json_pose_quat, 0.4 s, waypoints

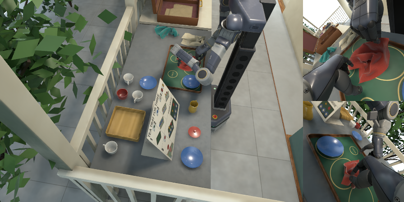R 202 86 90, 2 0 -100, 90 43 2, 0, tips 15 40 123, 17 54 124, 7 45 63, -10 43 56, -22 42 51. L 347 101 70, 0 -2 -100, 23 97 -2, 46, tips 15 -5 124, 15 -89 125, 6 -44 74, -10 -40 66, -22 -39 60. Base. Camera 371 1348 1270, 10 -56 -82, -99 -17 0
{"right": {"position": [0.202, 0.086, 0.090], "rotation": [0.007, 0.535, 0.845, 0.007], "gripper": 0.000, "thumb": [0.015, 0.040, 0.123], "index": [0.017, 0.054, 0.124], "middle": [0.007, 0.045, 0.063], "ring": [-0.010, 0.043, 0.056], "little": [-0.022, 0.042, 0.051]}, "left": {"position": [0.347, 0.101, 0.070], "rotation": [0.001, -0.118, -0.993, 0.008], "gripper": 0.046, "thumb": [0.015, -0.005, 0.124], "index": [0.015, -0.089, 0.125], "middle": [0.006, -0.044, 0.074], "ring": [-0.010, -0.040, 0.066], "little": [-0.022, -0.039, 0.060]}, "base": [0.000, 0.000, 0.000]}

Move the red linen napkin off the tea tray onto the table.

{"right": {"position": [0.201, 0.088, 0.083], "rotation": [0.007, 0.535, 0.845, 0.008], "thumb": [0.020, 0.075, 0.103], "index": [0.024, 0.022, 0.105], "little": [-0.021, 0.042, 0.051]}, "left": {"position": [0.345, 0.100, 0.055], "rotation": [0.002, -0.070, -0.997, 0.009], "gripper": 0.031, "thumb": [0.015, -0.015, 0.124], "index": [0.015, -0.078, 0.125], "middle": [0.006, -0.043, 0.074], "ring": [-0.010, -0.040, 0.067], "little": [-0.021, -0.039, 0.060]}}
